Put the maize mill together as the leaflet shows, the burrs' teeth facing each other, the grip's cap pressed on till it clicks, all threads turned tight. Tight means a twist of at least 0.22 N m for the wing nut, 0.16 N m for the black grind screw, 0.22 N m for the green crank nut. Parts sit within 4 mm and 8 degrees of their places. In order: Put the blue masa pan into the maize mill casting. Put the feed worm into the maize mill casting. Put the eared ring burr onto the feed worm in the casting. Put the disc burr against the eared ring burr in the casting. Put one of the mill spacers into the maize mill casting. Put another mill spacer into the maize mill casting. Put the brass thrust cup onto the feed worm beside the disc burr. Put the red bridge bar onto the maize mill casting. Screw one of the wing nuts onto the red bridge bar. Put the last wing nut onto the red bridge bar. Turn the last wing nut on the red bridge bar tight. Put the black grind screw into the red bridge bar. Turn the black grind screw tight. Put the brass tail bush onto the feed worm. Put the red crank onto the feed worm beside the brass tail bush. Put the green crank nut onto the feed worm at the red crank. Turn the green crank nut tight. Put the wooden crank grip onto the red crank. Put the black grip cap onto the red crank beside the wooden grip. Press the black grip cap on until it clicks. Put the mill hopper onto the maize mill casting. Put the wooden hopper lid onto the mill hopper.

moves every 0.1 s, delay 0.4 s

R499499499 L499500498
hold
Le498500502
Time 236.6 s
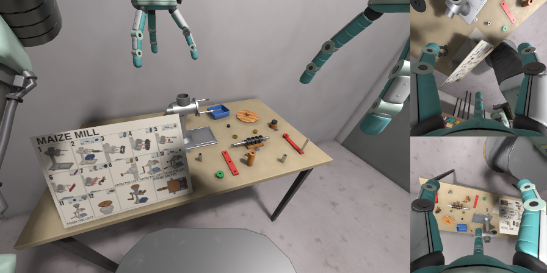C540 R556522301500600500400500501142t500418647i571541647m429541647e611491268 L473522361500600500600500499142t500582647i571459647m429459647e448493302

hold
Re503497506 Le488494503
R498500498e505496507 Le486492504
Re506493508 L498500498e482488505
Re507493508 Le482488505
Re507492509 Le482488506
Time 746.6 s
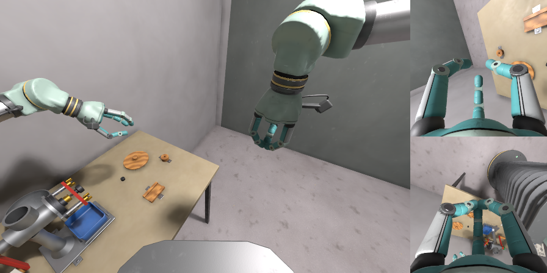C540 R540567323500600500443500418000t500490645i507502644m494502644e601497287 L425586368562570535478558422033t500524646i521488647m479488647e368545280

Rt500514492i483491487m517490487 L473561498490502520500
Rt500507496i491495494m509495494 L473561498490502520500
Rt500499500i499500500m501499500 L473561498490502520500
Rt500497501i502502502m498501502 L473562497490502520500
Ri502501501m498501501 L472562497490502520500
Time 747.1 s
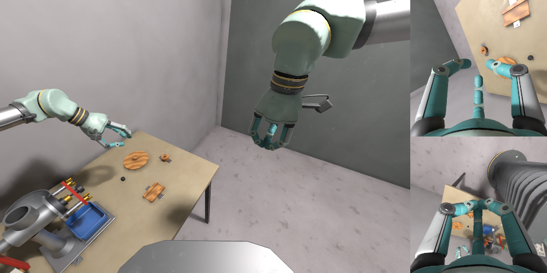C540 R540567323500600500443500418000t500491644i506501643m495501643e601497288 L417603368548583528467547418033t500524646i521488647m479488647e370547283

L472562498490502520500
Rt500508496i491496494m509495494 L473561498490502519500e532522533
Rt500516491i481490486m519489485 L477553498491502517500
Rt500520488i476487481m524487480 L482541498493502514500
Rt500513492i483491488m517491487 L489524498
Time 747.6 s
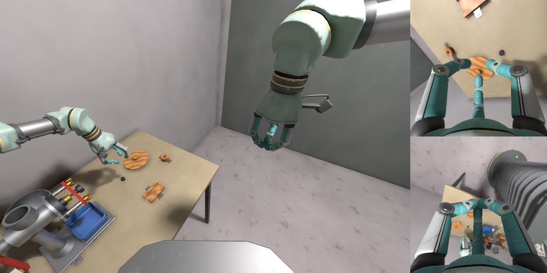C540 R540567323500600500443500418002t500489645i508502644m493502645e601497287 L404631367523596513455522414033t500524646i521488647m479488647e377552293

Rt500507497i491495495m509495495
Rt500499500i499500500m501499500
Rt500497501i502501501m498501501 L501498499500500501500
Ri502501501
hold
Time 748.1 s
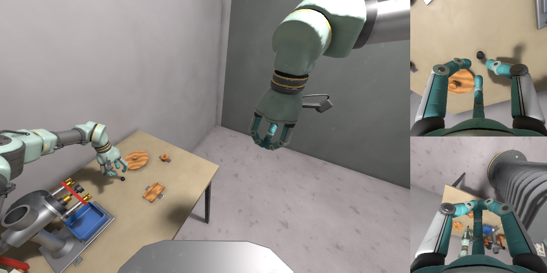C540 R540566322500600500443500418000t500492644i506501643m495501643e601497287 L394652366501600500449501414033t500524646i521488647m479488647e388560303

Rt500508497i491496495m509495495
Rt500516491i481490486m519490486
Rt500520488i476487481m524487481
Rt500513492i483491487m517490487 L500498498
Rt500506496i491495494m509495494
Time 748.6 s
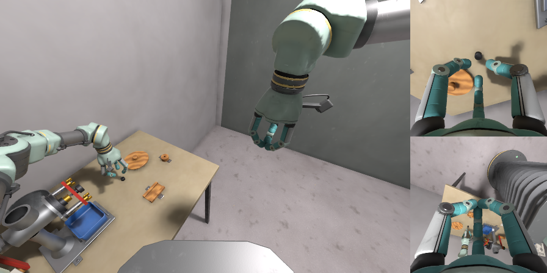C540 R540566323500600500443500418002t500489645i508502644m493502644e601497287 L393653367500600500449500414033t500524646i521488647m479488647e388561304

Rt500499500i499500500m501499500
Rt500497501i502501501m498501501
Ri502501501m498501501
hold
Rt500508496i491496494m509495494
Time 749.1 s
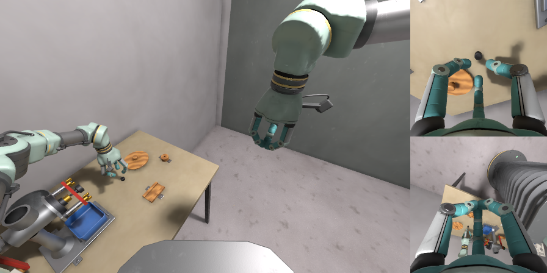C540 R540566323500600500443500418000t500491644i506501643m495501643e601497287 L393653367500600500449500414033t500524646i521488647m479488647e388561304

Rt500516491i481490486m519490486
Rt500520488i476487481m524487480
Rt500513493i484491489m516491488
Rt500506497i492496495m508495495
Rt500499500i500500501m501500500
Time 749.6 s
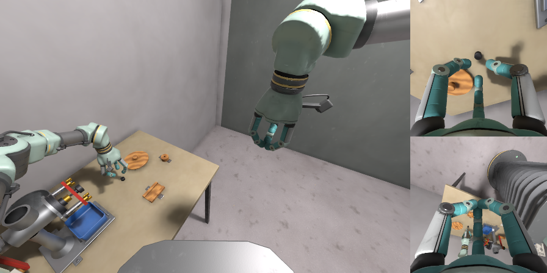C540 R540566323500600500443500418000t500490644i507502643m494502644e601497287 L393653366500600500449500414033t500524646i521488647m479488647e388561304

Rt500497501i502501501m498501501
Ri502501501
hold
Rt500509496i490495494m510494494
Rt500517491i480489485m520489485
Rt500520488i476487481m524487481
Rt500512493i484492489m516492489
Rt500505497i492496495m508496495
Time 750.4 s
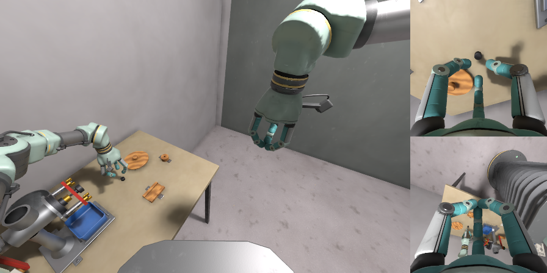C540 R540566323500600500443500418003t500489645i508502644m493502644e601497287 L393653366500600500449500414033t500524646i521488647m479488647e388561304

Rt500498500i501501500m500501500
Rt500497501i502501501m498501501
hold
Rt500501499i498499499m502499499
Rt500511494i487493491m513493491
Rt500519489i477488482m523488482
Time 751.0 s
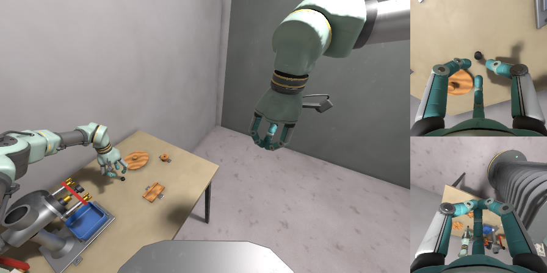C540 R540566323500600500443500418000t500490644i507502644m494502644e601497287 L393653366500600500449500414033t500524646i521488647m479488647e388561304

Rt500516491i480490485m520489485 L501505498
Rt500509495i488494492m512494492 L502516498
Rt500502499i496498498m503498498 L502526497
Rt500497501i502501501m498501501 L503531498
Ri502501501 L502528498501500499500
L502521499
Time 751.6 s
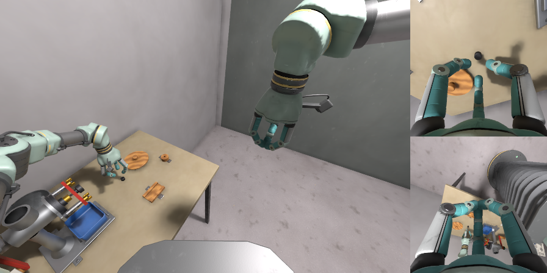C540 R540566323500600500443500418000t500492643i506501643m495502643e601497287 L393654366500600500449500414033t500524646i521488647m479488647e388561304

Rt500505498i495497497m505497497 L501512498
Rt500514493i484491489m516491489
Rt500520488i476487481m524487481 L501500498
Rt500512493i484492489m516491489
Rt500505497i492496495m507496495
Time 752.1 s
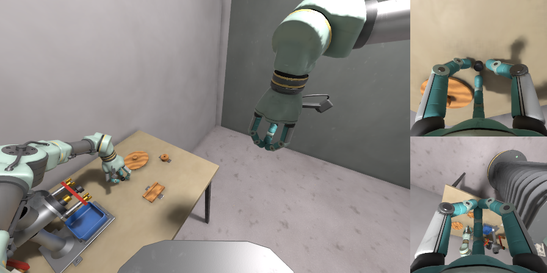C540 R540566323500600500443500418002t500489645i508502644m493503644e601497287 L393666366500600500449500414033t500524646i521488647m479488647e391569305

Rt500498501i501501501m499500501
Rt500497501i502501501m498501501
Ri502501501 Li498501500m502501500
Rt500501500i499500500m500500499 Lt500491501i495503500m505503500
Rt500510495i488494492m512493492 Lt500490501
Rt500518489i478488483m522488483 Lt500496501i495503500m505503500
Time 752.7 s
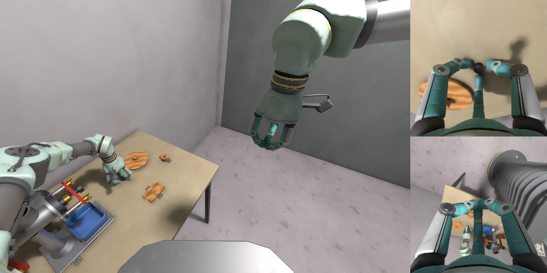C540 R540566323500600500443500418000t500490645i507502644m494502644e601497287 L393667366501600500449501414033t500524646i521488647m479488647e392571305

Rt500519489i477488482m523487482 Lt500496500i495503500m505503500
Rt500511494i485492490m514492490 Lt500497499i498501499m502501499
Rt500505497i493497496m506496496 Lt500492497i493504496m507504496
Rt500498501i502501501m498501501 Lt500489495i488507493m512507493
Rt500497501i502501501m497501501 Li487507493m513507493
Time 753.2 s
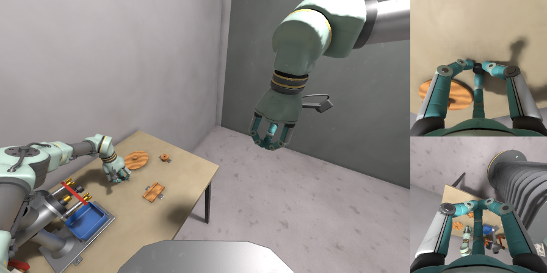C540 R540566323500600500443500418000t500492644i506501643m495502643e601497287 L393667366501600500449501414020t500517647i516491647m484491647e392571305

Lt500490495i487507493m513507493
Rt500500499i499500500m501499500
Rt500510494i488494492m512493492
Rt500518489i478488483m522488483 Li486507493
Rt500519489i478488482m523488482
